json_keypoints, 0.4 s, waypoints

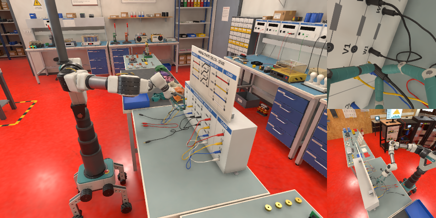R 707 -179 981, 58 -4 -81, -79 23 -58, 15, tips 0 -20 200, 10 1 197, -11 1 197. Base. Camera 258 -1279 1619, 24 85 -48, 96 -28 -1
{"arm": {"points": [637.5, -174.3, 1078.8, 721.1, -182.5, 991.4, 693.8, -174.7, 971.4], "thumb": [0.0, -20.4, 199.9], "index": [10.0, 1.5, 197.0], "middle": [-10.7, 1.3, 196.8]}, "base": [0.0, 0.0, 0.000]}

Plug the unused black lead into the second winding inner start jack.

{"arm": {"points": [678.3, -185.3, 1064.7, 759.1, -190.7, 975.5, 743.1, -189.6, 963.2], "thumb": [0.0, -19.7, 199.8], "index": [-7.7, -0.7, 190.4], "middle": [6.9, -0.1, 190.3]}, "base": [0.0, -0.7, 0.000]}
